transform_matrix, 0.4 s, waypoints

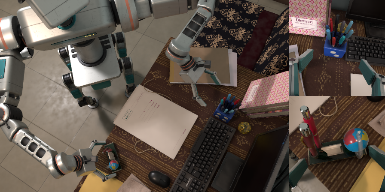R 765 8 16, -6 57 -82, 100 10 0, 144. L 631 530 137, 55 44 -71, 63 -78 0, 115. Camera 990 211 1169, -39 3 -92, 26 96 -8
right matrix: -0.079 0.995 -0.056 0.765 0.813 0.097 0.574 0.008 0.577 0.000 -0.817 0.016; gripper: 0.144
left matrix: 0.551 0.627 0.550 0.631 0.448 -0.779 0.439 0.530 0.704 0.005 -0.710 0.137; gripper: 0.115

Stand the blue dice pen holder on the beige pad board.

right matrix: -0.080 0.995 -0.056 0.765 0.813 0.097 0.574 0.008 0.577 0.000 -0.817 0.016
left matrix: 0.548 0.630 0.551 0.632 0.448 -0.777 0.442 0.541 0.706 0.004 -0.708 0.134; gripper: 0.114
